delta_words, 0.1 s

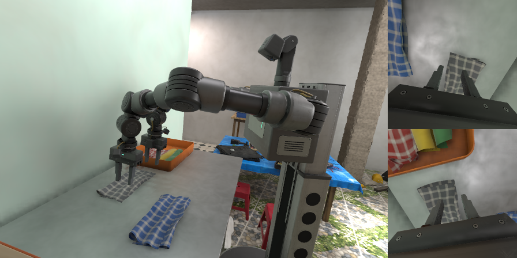R -168 371 921, -7 100 2, 95 7 -29, 43. L -231 371 719, -7 100 2, -95 -7 30, 43. Base. Camera 452, 2 21 98, 100 -8 0

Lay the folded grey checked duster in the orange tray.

R down 29 L down 29 tipaway 0 B500500500
